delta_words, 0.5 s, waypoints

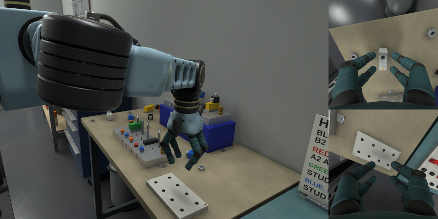R 57 297 519, 0 100 0, 85 0 -53, 32, tips 19 -24 131, 19 24 131, -19 24 131, -19 -24 131. L -296 373 1190, 0 100 0, 93 0 38, 32, tips 19 24 130, 19 -24 131, -19 -24 131, -19 24 131. Base. Camera 1288, 1 30 95, 100 -2 0

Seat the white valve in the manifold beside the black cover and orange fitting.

R right 0 close 1t500500500i500500500m500500500r500500500 L down 25 near 1 close 7t500497500i500504500m500504500r500496500 B500500500
